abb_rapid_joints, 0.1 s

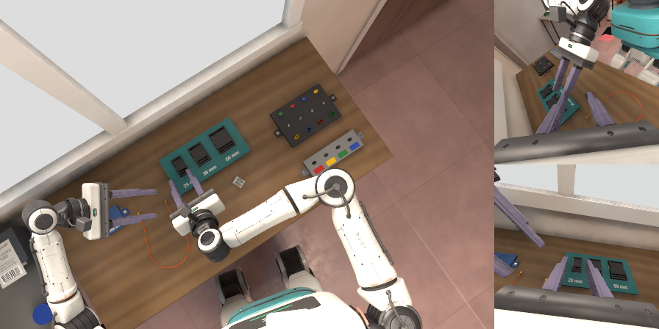R joints 91 1 -96 100 -141 84 92, 525 118 897, 76 17 -63, 23 -97 0, 45. L joints 58 46 -31 80 111 -103 99, 482 207 946, -13 -75 -64, -92 33 -21, 53. Torso joints 260. Base. Camera 356 -19 1902, 14 -5 -99, -34 -94 0
T_ROB_R: MoveAbsJ [91.3,0.6,-95.6,100.5,-141.2,83.9,92.3], vmax, fine, tool0;
T_ROB_R: g_MoveTo 44.8;
T_ROB_L: MoveAbsJ [58.4,45.8,-31.0,80.3,110.8,-103.5,99.4], vmax, fine, tool0;
T_ROB_L: g_MoveTo 53.0;
Set_torso [260.2];
Set_base [0.0,0.0,0.0];

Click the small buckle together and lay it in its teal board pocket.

Stop;
